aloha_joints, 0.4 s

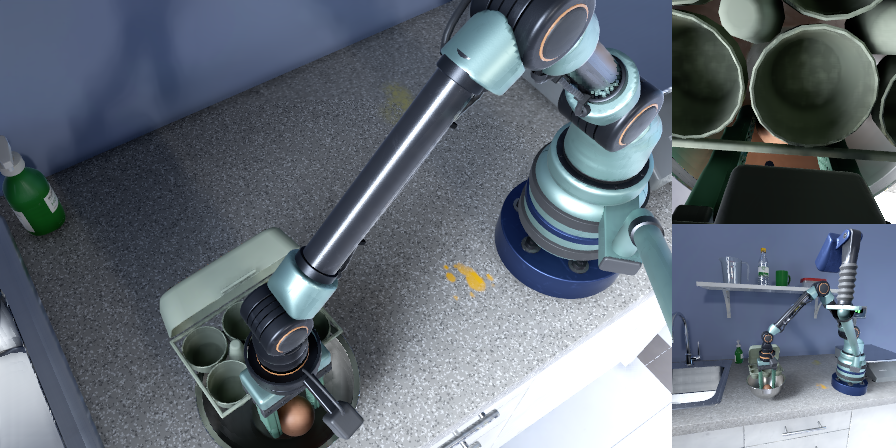R joints -48 37 100 44 88, 290 327 53, -1 -1 -100, -64 -77 1, 43. Camera 188 562 786, 13 -55 -82, -98 -22 0
[-0.845, 0.640, 1.738, 0.772, 1.538, 0.54]

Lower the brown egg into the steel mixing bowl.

[-0.843, 0.661, 1.734, 0.755, 1.536, 0.76]
